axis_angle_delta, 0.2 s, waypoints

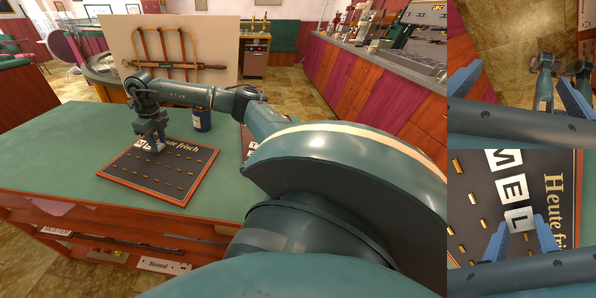R 529 -319 43, 0 0 -100, 24 -97 0, 37. L 309 349 190, 0 0 -100, 0 -100 0, 110. Base. Head -55 40. Camera 78 -70 413, 44 -63 -64, -82 -57 0

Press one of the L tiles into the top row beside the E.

right position: 0.0 0.0 -0.9; gripper: 2.7
base: 0.0 0.0 0.0
